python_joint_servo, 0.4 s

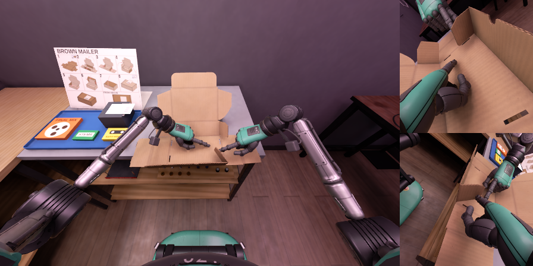R joints 24 32 -13 108 66 -96 -54, 432 -176 828, -1 -7 -100, 10 99 -7, 0, tips 38 83 86, 24 144 97, 6 36 72, -9 33 67, -19 34 62. L joints 41 26 -38 88 69 -78 -55, 491 62 782, 2 0 -100, -4 100 0, 0, tips 34 -81 84, 27 -147 92, 6 -37 72, -9 -33 67, -20 -34 62. Torso joints 236. Base. Head 0 41. Camera 139 0 1285, 66 0 -75, 0 -100 0
right.servo_j([0.418, 0.553, -0.233, 1.882, 1.158, -1.674, -0.951])
right.gripper.move(0.000)
right.move_thumb(0.038, 0.083, 0.086)
right.move_index(0.024, 0.144, 0.097)
right.move_middle(0.006, 0.036, 0.072)
right.move_ring(-0.009, 0.033, 0.067)
right.move_little(-0.019, 0.034, 0.062)
left.servo_j([0.711, 0.447, -0.662, 1.539, 1.198, -1.358, -0.961])
left.gripper.move(0.000)
left.move_thumb(0.034, -0.081, 0.084)
left.move_index(0.027, -0.147, 0.092)
left.move_middle(0.006, -0.037, 0.072)
left.move_ring(-0.009, -0.033, 0.067)
left.move_little(-0.020, -0.034, 0.062)
torso.move(0.236)
base.move(0.000, 0.000, 0.000)
head.move(-0.001, 0.718)

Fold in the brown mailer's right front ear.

right.servo_j([0.369, 0.551, -0.235, 1.939, 1.142, -1.651, -0.917])
right.move_index(0.035, 0.147, 0.092)
right.move_middle(0.006, 0.035, 0.073)
right.move_ring(-0.010, 0.033, 0.068)
right.move_little(-0.018, 0.034, 0.062)
left.servo_j([0.714, 0.440, -0.677, 1.520, 1.183, -1.360, -0.957])
left.move_thumb(0.032, -0.082, 0.078)
left.move_index(0.026, -0.141, 0.100)
left.move_middle(0.004, -0.034, 0.071)
